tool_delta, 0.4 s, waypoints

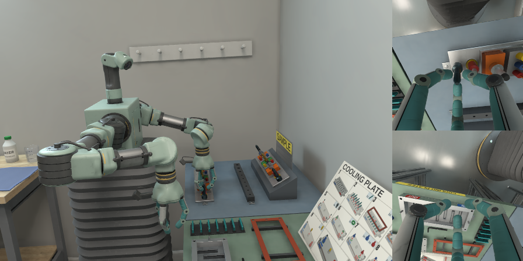R -108 517 867, 0 100 0, 29 0 96, 30, tips 0 -22 147, 20 12 147, -20 12 147. L 3 583 1282, 0 100 -1, -39 0 92, 21, tips 0 19 147, 16 -10 146, -15 -9 146. Base. Camera 1502, -1 25 97, 100 6 0

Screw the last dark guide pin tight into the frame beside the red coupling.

R500500500500500499499t500501499i500500500m501500500 L500500501500500501486t500493500i494504500m506503500 B500500500
